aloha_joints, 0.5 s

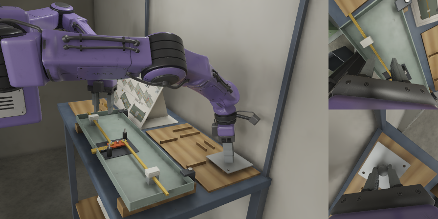R joints 93 18 50 53 86 70 58, 667 -238 39, 15 -15 -98, -70 -71 0, 28. L joints 105 46 65 131 -67 -85 -22, 356 120 122, 0 -1 -100, 76 -65 1, 44. Torso joints 823. Base. Camera 93 -778 483, 47 80 -36, 87 -49 5
[1.831, 0.795, 1.128, 2.282, -1.171, -1.485, -0.390, 0.47, 1.627, 0.323, 0.880, 0.920, 1.496, 1.216, 1.013, 0.30, 0.823, 0.000, 0.000, 0.000]

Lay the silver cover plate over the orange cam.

[1.899, 1.299, 0.947, 2.222, -1.246, -1.513, -0.186, 0.50, 1.854, 0.414, 0.860, 1.242, 1.452, 1.304, 1.142, 0.00, 0.823, 0.000, 0.000, 0.000]
